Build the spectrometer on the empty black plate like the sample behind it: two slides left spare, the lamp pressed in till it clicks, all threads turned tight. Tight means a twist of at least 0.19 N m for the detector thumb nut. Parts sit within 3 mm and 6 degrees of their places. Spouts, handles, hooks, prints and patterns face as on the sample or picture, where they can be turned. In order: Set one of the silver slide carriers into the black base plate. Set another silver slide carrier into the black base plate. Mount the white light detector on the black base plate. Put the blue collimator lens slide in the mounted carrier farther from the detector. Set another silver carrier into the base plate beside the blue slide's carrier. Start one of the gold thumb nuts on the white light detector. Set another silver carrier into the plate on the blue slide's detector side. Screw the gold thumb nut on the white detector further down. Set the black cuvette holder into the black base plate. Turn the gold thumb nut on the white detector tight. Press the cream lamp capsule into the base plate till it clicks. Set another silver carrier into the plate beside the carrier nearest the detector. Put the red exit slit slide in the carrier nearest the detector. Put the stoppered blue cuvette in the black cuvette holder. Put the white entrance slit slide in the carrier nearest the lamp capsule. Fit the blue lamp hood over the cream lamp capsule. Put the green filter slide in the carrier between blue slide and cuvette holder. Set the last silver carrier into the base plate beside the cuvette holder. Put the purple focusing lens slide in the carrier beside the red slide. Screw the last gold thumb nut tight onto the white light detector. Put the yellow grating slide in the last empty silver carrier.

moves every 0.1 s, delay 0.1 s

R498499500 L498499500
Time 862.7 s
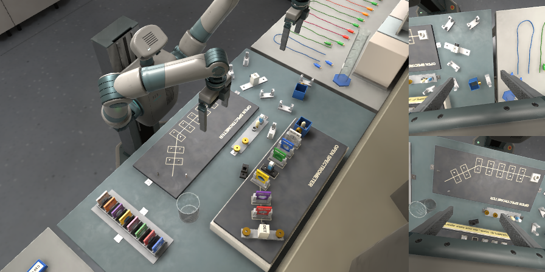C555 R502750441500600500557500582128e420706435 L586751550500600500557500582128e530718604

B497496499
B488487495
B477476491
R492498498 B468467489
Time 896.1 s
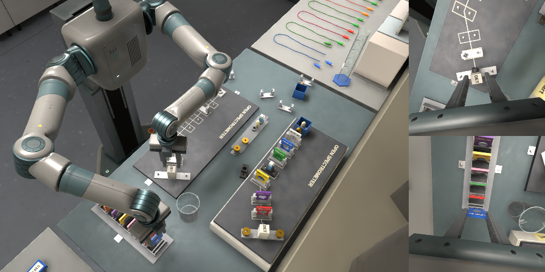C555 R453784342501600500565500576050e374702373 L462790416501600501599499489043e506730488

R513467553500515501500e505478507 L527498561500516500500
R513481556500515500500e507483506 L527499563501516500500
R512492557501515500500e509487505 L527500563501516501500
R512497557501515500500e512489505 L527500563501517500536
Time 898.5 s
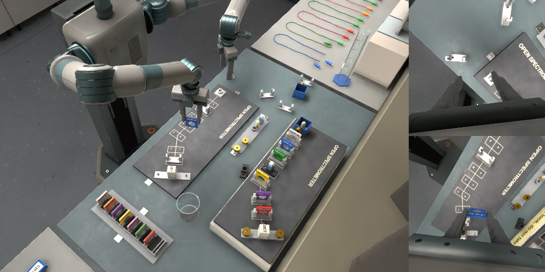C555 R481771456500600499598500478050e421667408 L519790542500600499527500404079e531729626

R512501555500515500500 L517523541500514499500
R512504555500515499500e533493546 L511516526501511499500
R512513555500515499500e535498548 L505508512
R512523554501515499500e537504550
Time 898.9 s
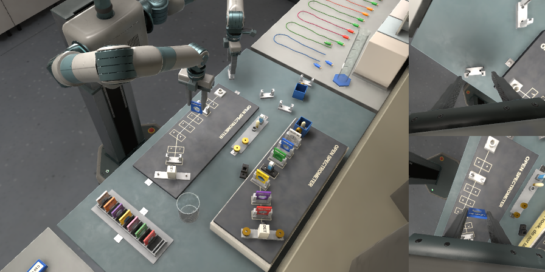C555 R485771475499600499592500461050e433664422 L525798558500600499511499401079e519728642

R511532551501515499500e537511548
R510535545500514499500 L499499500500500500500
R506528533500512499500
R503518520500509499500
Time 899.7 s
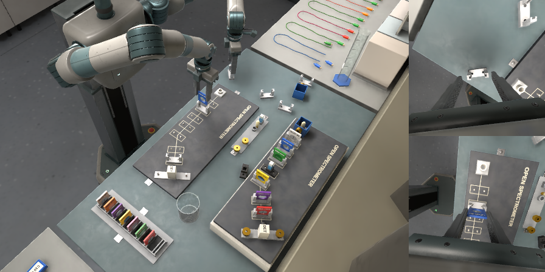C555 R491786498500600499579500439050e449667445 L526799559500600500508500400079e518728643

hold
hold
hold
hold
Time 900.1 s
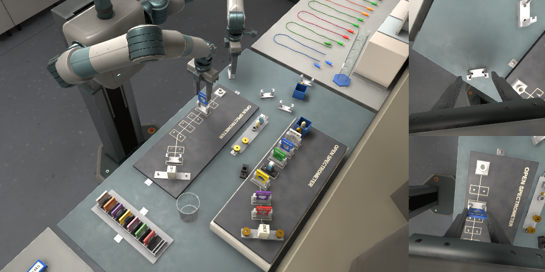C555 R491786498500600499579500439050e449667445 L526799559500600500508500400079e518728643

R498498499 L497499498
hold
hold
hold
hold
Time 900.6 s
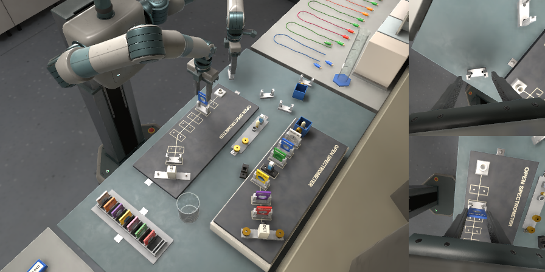C555 R491786498500600499579500439050e449667445 L526799558500600500508500400079e518728643

R498502500 L499504500
R499504500501500500500 L499510499500501500500
R499505500 L498519499
R499505499 L498524499
R499504499 L498525500
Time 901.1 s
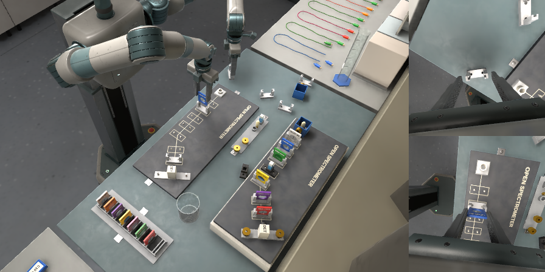C555 R491787498500600500579500439050e449668445 L526802558500600500508500400079e519729642

R498504500 L499522500
R498504500 L499516500
R498504500 L499511500
hold
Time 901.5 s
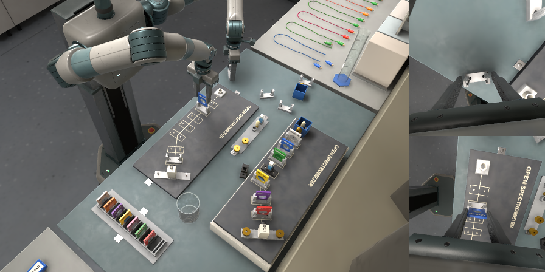C555 R491789498500600500579500439050e450669445 L526810558500600500508500400079e519731642

hold
hold
L498499500
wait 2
R499504500 L499499500500500500480
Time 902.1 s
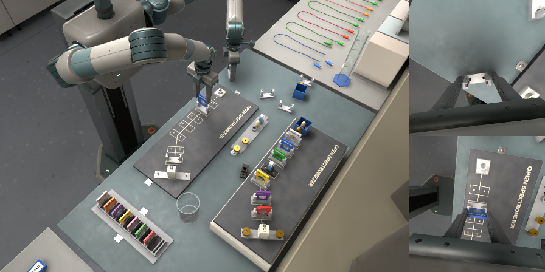C555 R491790498500600500579500439050e450670445 L526812558500600500508500400079e519732642

R499509500
R498514500
R498515500e508515498
R498513500e508517494
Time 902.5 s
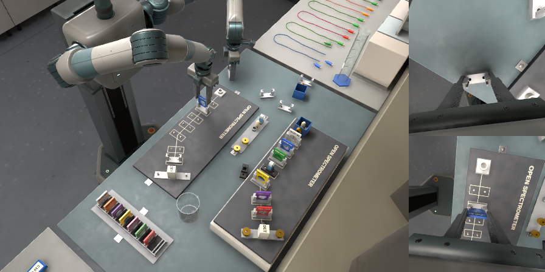C555 R491792498500600500579500439050e451671445 L526812558500600500508500400063e519732642

R499509500e506516491 L498499499500500499494
R499505499
R499502499500500500512
L499499500500500500500
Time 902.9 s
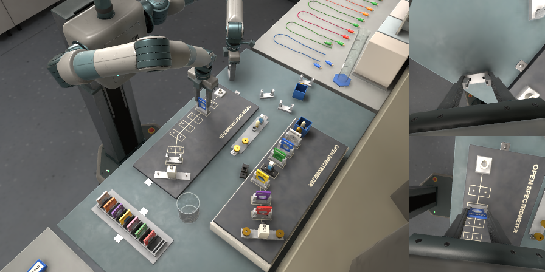C555 R491796498500600500579500439050e453676443 L526812558500600500508500400063e519732642

hold
hold
R498498500 L499498500
R498494500 L498493500
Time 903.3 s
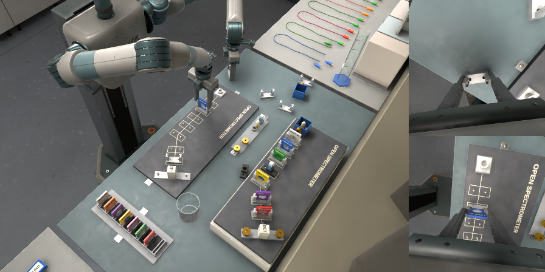C555 R491797498499600500579501439062e453676443 L526812558500600500508500400063e519732642

R499486500 L498486500
R500472498500497500500 L498472499500499500500
R501461495500493500500 L497461497500497500500
R506462488500488500500 L492463487500490500500
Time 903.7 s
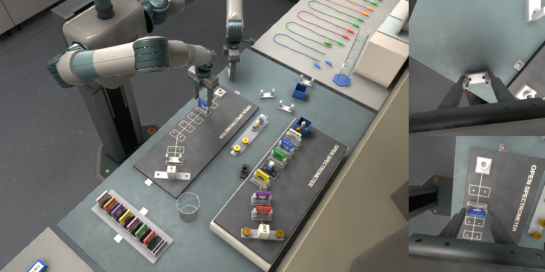C555 R491793498499600500579501439062e452674442 L526808558500600500508500400063e519731642

R511471480500484500500 L485472475500483500500
R518485471500482500500 L477485460501479500500e532504458
R523494464500481500500 L472493449501477500500
R526498460500481500500 L468498442500477500500
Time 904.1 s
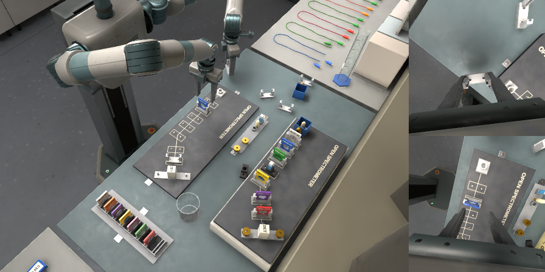C555 R495782492500600500589500454062e448673435 L522798551501600500524499403063e524730635

R526499459500481500500 L466499440500476501500
R525499460500481500500e499520480 L465499441500476501500
R525499460500481499482 L465500442500476500500
R526500460500481499500 L467507443499476500500
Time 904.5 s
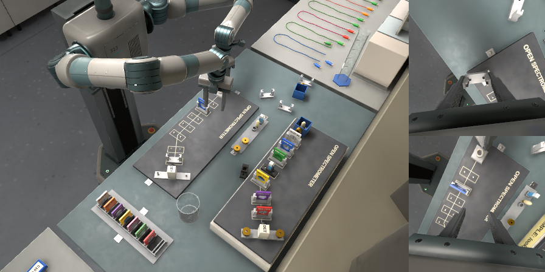C555 R505782478499600500597501475062e447680426 L511798531500600501550501413063e538734610

R526502459500481499500 L470514447499476500500
R526510459500481500500 L477516459499478500500
R526520460499481500500 L484514474499482500500
R526531461499481500500 L491508487499489500500
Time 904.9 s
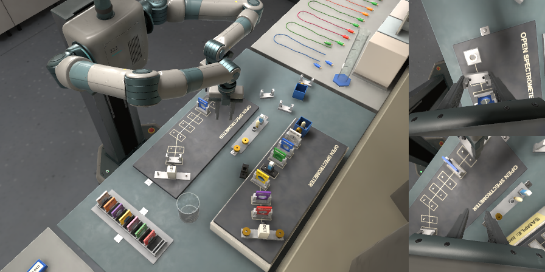C555 R514783464499600501600501498044e447688420 L501801512500600501572500431063e544740585

R525539462499481499500
R523542465500481499500e510543496
R519540469500481499500e509538499
R513530478500484499500
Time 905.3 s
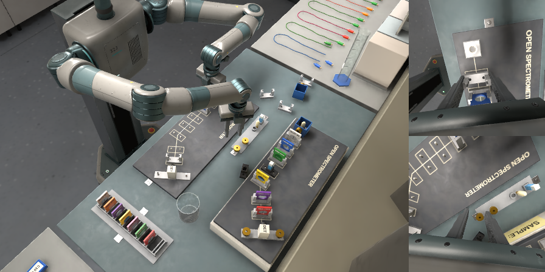C555 R523795451499600500598501520044e450702417 L500804509500600500578500438063e544742581

R507519487499487499500
R502508495499492499500
hold
hold
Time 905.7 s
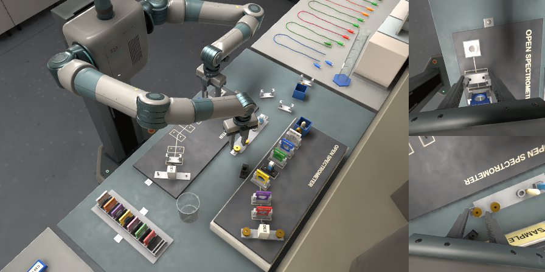C555 R527804445499600500593501536044e452709417 L500804509500600500578500438063e544742581

L499499500
hold
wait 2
R499503499 L498501500
R499507499 L498503500501499500500
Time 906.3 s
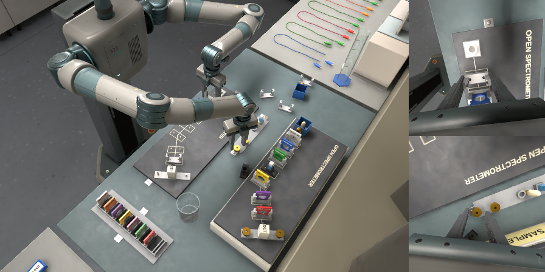C555 R527804445500600500593500537044e452709417 L500804509500600500578500438063e544742581

R499513499 L498504500
R499515499 L498504500
R499513500 L498504500
R498510501 L498504500
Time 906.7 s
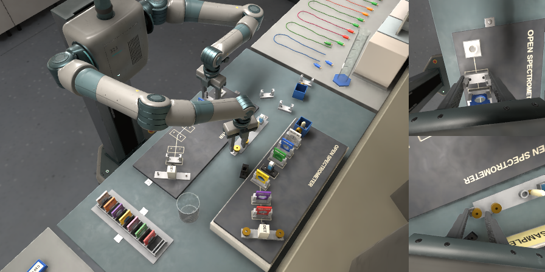C555 R528808445500600500593500537044e452711417 L500805509500600501579500439063e544743580

R498505501 L498504500
R498502500 L499504500
hold
hold
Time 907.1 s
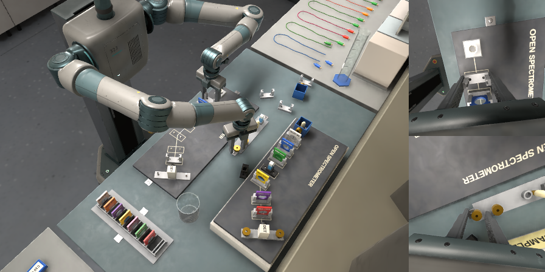C555 R527811445500600500593500537044e453713417 L499807509500600501579501439063e543744581

hold
hold
R498499500500500499479 L498500500
L498502500
hold
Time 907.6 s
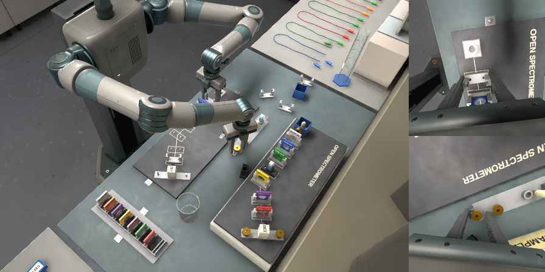C555 R527811445500600500593500537038e452713417 L500808509500600501579501439063e543745581

L499501500500500500511
L499500500
R499498500500500500494
hold
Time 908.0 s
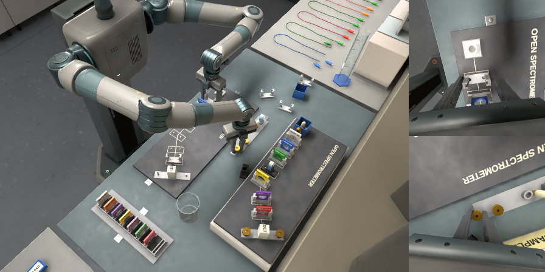C555 R527811445500600500593500537027e452713417 L500808509500600501579501439074e543745581

L498498500
R498493500 L498493500
R498486500 L498486500
R498470500 L499471500e504480499
R497457499501498500500 L502458500500498500500
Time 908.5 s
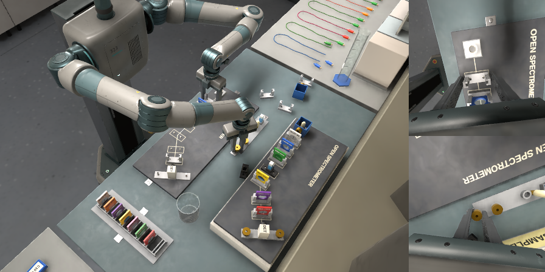C555 R528809445500600500593500537027e452712417 L500807509500600501579501439074e543744581

R491446497501494500500 L513453502500493500500
R482443493500490500500 L527457505500487500500
R470446489500486500500 L544471509500483500500
R460453485500485501500e466467474 L556484512500481500500
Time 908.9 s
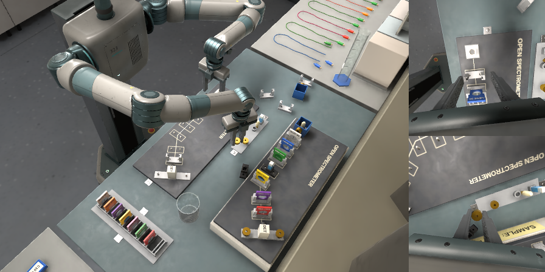C555 R525793444501600500590499543027e448702414 L504793510500600500583500444074e544735583

R452468482500484501500e463475470 L563494513500481500500
R449482481500484501500e461484468 L566497513500481499505
R447494480500483501500e461493467 L567499514500481499500
R447498479501483501500e460496468 L568500514500481499500
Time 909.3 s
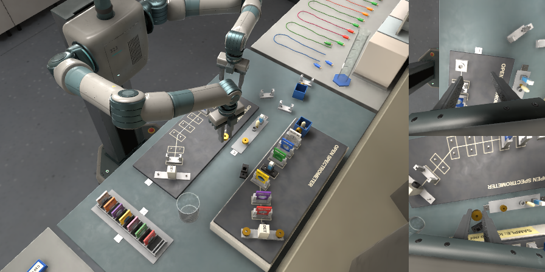C555 R511780439501600500581499559027e435692404 L525789514499600500593501464079e542732596

R447500479501483501500 L568504514500481499500
R447500480500483501500 L567509513501481499500
R447500480500483501500 L564519513501480498500
R447500481500484501500 L560526512500481498500
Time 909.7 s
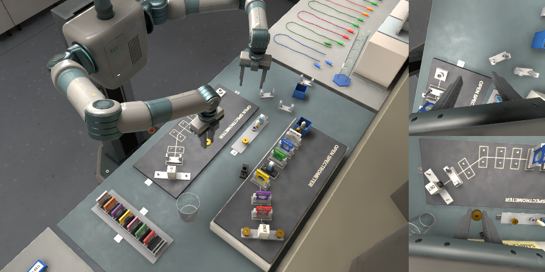C555 R493780431501600500567499574027e420690392 L548790519498600500599502487079e541732603

R447499480500484501500e455501477 L545525510500484498500
R447499480500484501500e454502479 L529518506500487499500
R447499480500483501500e452503480 L514509503
R447500480500483501500e452507481
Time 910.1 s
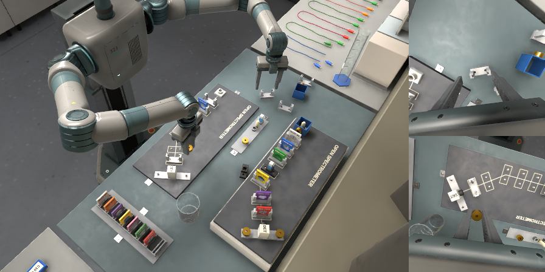C555 R476780425500600500551500586027e404691384 L565798523499600500600501507079e540735604

R448506480500483500500e451511482
R449514481500484500500e451515483
R453526482500484501500e458521485
R459536485500484501500e466526487
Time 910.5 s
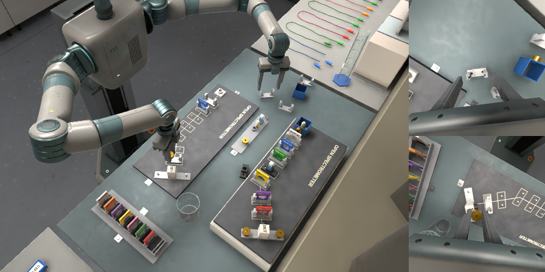C555 R458782418501600500533500594027e386694377 L567799523499600500600501510079e540735604

R470541490500486501500e479527490
R481539494500490500500e490524493
R491529497500494500500e499517496 L499499500
R496518499
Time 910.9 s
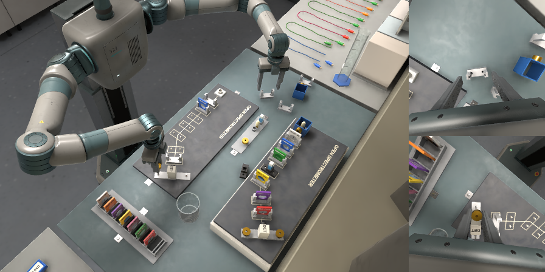C555 R447795413500600501516499599027e376702373 L567799523499600500600501510079e540735604

hold
R499503501
R499500501
hold
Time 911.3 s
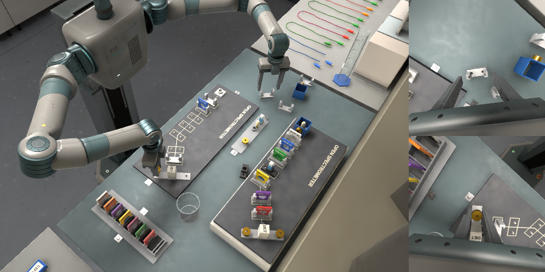C555 R446800413500600501514500599027e376705372 L567799523499600500600501510079e540735604

hold
hold
hold
R500499501
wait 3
R498502500 L499505500500499499500
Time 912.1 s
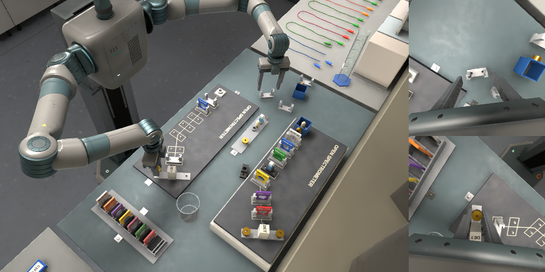C555 R446800413500600501514499599027e377705373 L567799523499600500600501510079e540735604

R498504500 L499511500
R498505500 L499519501500500499500
R499505500 L499524501
R499505500 L499526501
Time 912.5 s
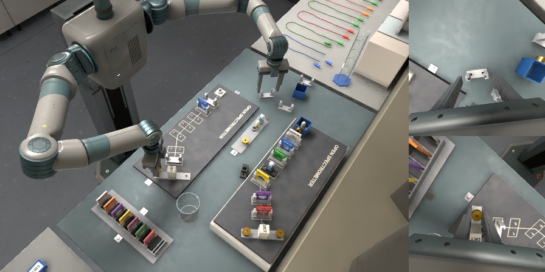C555 R446802413500600501514499599027e377706372 L567803523500600500599500510079e540736604

R499504500 L499523500e500507497
R499504501 L499517500
R499504501 L499511500
hold
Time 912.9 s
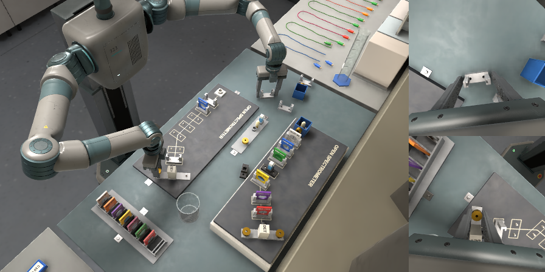C555 R446803413500600501514499599027e377707372 L567811523500600500600500510079e540739604

hold
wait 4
L500499501
hold
hold
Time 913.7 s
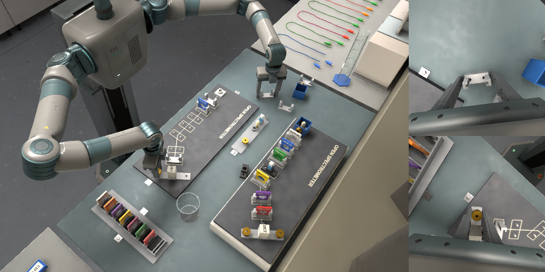C555 R446804413500600501514499599027e377707372 L567812523500600500600500510079e540740604

hold
R499502500 L499499501500500500480
R499504500
R498505500
R499504500499502500500
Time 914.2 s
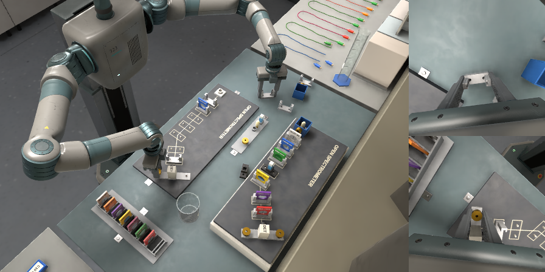C555 R446805413500600501514499599027e378708372 L567812523500600500600500510063e540740604

R499503500499512500500
R499501501500525500500e504500501 L498499500500500500494
R499500501500543500500
R499500501500556500500 L499498500
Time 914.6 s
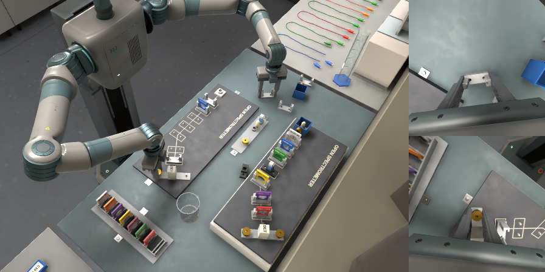C555 R446806413500600500526500596027e378708372 L567812523500600500600500510063e540740604

R499500501500564500500e501501500 L499493500
R499500500500566500500 L499485500
R499500500499567500500 L499470500
R499500500499568500500e503503500 L497456500
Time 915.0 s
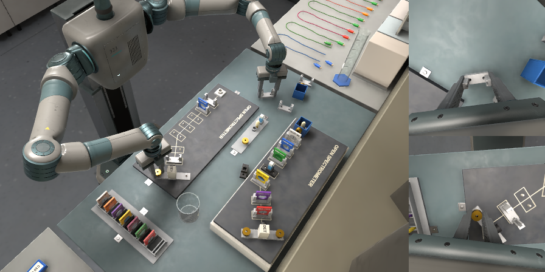C555 R446806413500600501582500557027e378708372 L567810523500600500600500510063e540739604

R499500500499568500500 L492446497500503500500
R499500500499568500500e501501499 L484443494500506500500
R499500500500567500500 L473444489500509500500
R499500500500567500500e502502500 L463447485501510500500
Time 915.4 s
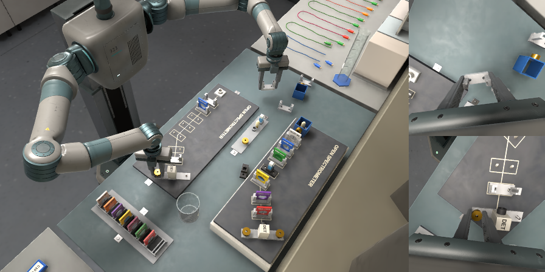C555 R446806413500600500598500479027e378709372 L565794522501600500600500507063e540733604

R499500500499567500500 L455460483501511500500
R499500500499568500500e503500500 L452475481501511501500
R499500500499568500500 L451489481500512501500
R499500500499568500500e502501500 L450495480500512501500e505497479
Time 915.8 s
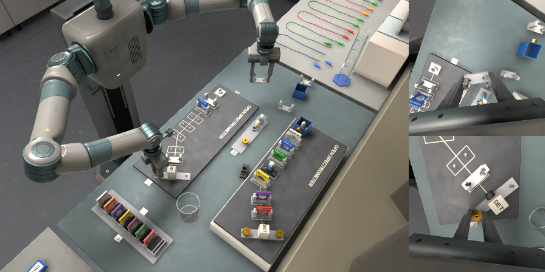C555 R446806413500600500553500415027e378710372 L552780516501600500600499495063e542728599

R498500500499567500500 L450498480500512500500e505496476
R498500500499567500500 L450499480500511501500
R498500500499568500500 L450499480500511501500
R498500500499568500500e503501501 L450499480500511501500
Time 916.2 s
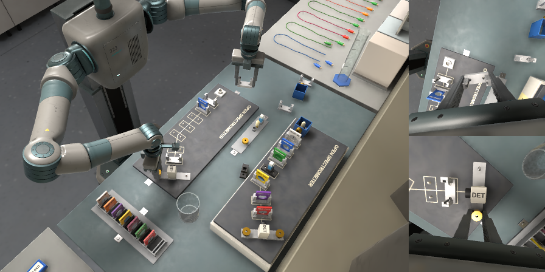C555 R446806413500600501476501403027e377710372 L535779509501600500598499480063e543727592

R498500500499568500500 L450499480500512500500
R498500501499567500500 L450499481500512501500
R498500501499567501500e504502500 L450498481500512501500
R498500501499567501500 L450499480499512501500
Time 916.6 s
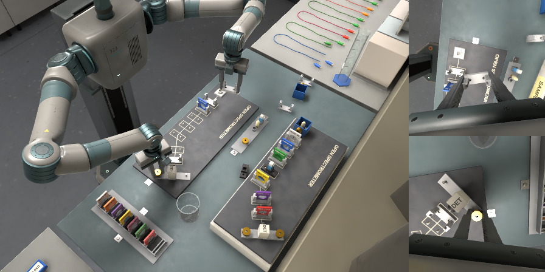C555 R446806413501600500413501451027e377711372 L518779502501600500594499467063e545727580

R498500501499567501500e504501500 L450501480499511500500
R498500501500566501500 L450506481500511500500
R498500501500558501500 L451516481500512500500
R499500501500544500500e502501500 L452527481500512501500
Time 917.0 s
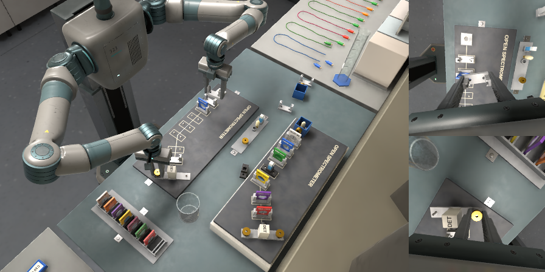C555 R446806413500600500404500528027e377711371 L501780495501600500589499454063e545727565

R499500501500516501500 L456538483500511501500
R499500501500488501510 L462543486500510501500
R499500501500461501507 L472544490500508501500e493530478
R499500501500446500500 L483540494499506500500
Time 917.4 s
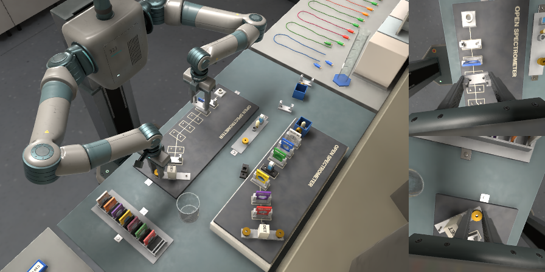C555 R446806413500600500416500555035e377712371 L486791488500600501582500443063e543735549

R500499501500445500500e501498500 L492529498
R500498502500454500500 L496518501
R500498502500471500500 L499508502
R500498501500486500500
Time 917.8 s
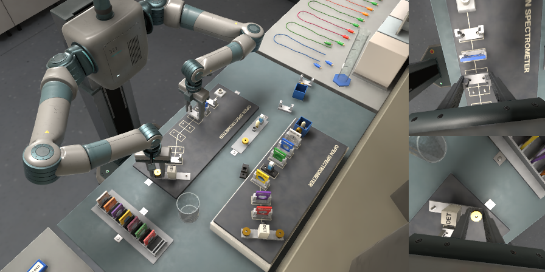C555 R446807413500600500400500497034e377711372 L482803487500600500579500439063e541743546

hold
hold
hold
hold
